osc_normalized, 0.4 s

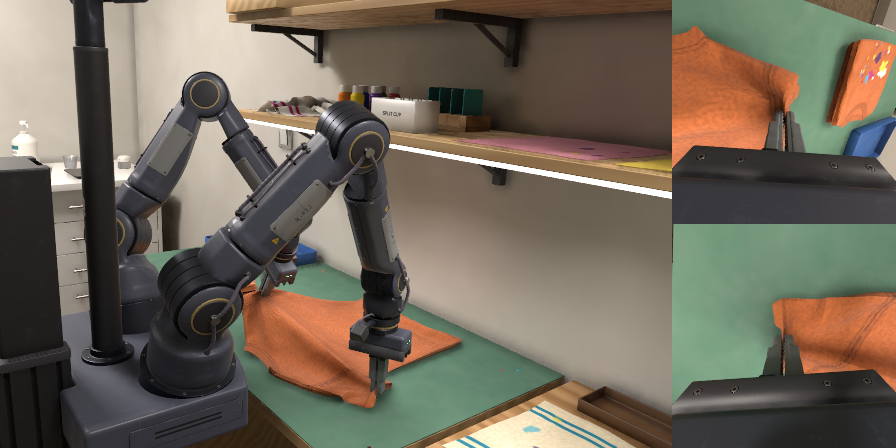R 409 -242 26, 0 0 -100, -46 89 0, 2. L 374 134 112, 0 50 -87, 1 87 50, 3. Base. Camera -308 -1040 615, 58 78 -24, 80 -59 4

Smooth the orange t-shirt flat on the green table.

[-0.001, -0.001, 0.002, 0.000, 0.000, 0.000, 1.00, -0.004, 0.018, -0.089, 0.124, -0.013, -0.001, 0.99, 0.000, 0.000, 0.000]
